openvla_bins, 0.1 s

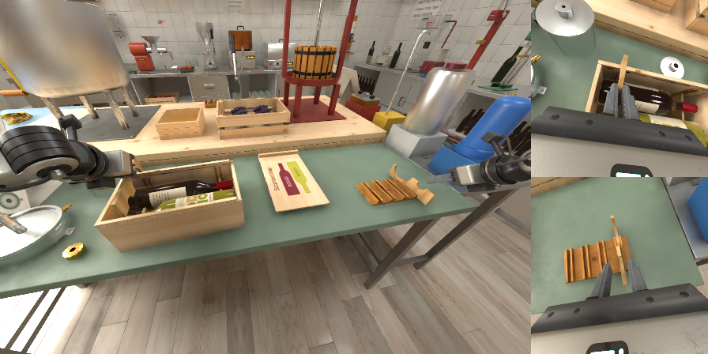R 533 7 550, -12 16 98, 98 -11 14, 28. L -358 -8 457, -19 13 97, 97 -16 20, 7. Base. Camera 452, 0 -78 -63

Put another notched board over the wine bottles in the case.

128 128 128 128 128 128 65 128 130 129 127 129 127 0 128 128 128
